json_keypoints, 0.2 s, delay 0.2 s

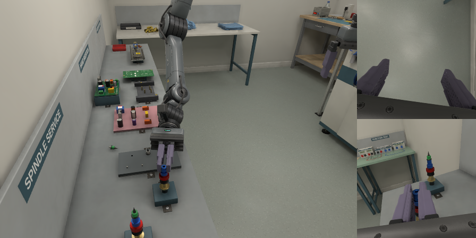R 451 -558 1014, 89 -44 -13, -44 -90 1, 13. L 493 -31 1205, 0 -2 -100, -57 -82 2, 94. Base. Camera 873 -698 1436, -78 33 -53, 39 92 1
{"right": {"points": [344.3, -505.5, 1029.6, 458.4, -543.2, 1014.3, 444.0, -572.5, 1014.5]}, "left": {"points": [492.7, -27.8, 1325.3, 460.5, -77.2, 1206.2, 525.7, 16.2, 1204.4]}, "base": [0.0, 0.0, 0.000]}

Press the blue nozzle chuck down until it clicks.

{"right": {"points": [345.2, -505.9, 1029.6, 463.5, -535.0, 1014.2, 440.8, -581.4, 1014.5]}, "left": {"points": [493.1, -28.1, 1325.1, 461.0, -77.5, 1206.0, 526.2, 15.9, 1204.2]}}
